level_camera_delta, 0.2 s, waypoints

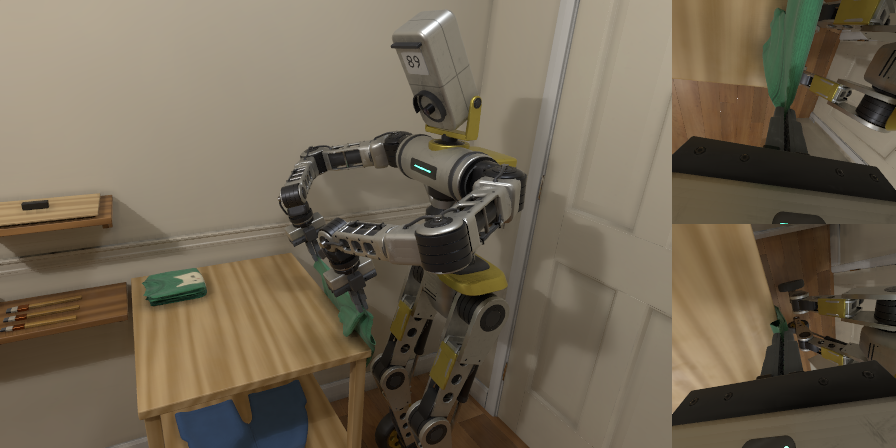R -44 575 1214, 32 94 13, 86 -34 37, 3. L 75 575 941, 32 94 14, 86 -35 37, 3. Base. Camera 1488, 1 36 93, 100 -2 0

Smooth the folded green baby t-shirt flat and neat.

R501500500500500499497 L501500500500500499498 B500500499
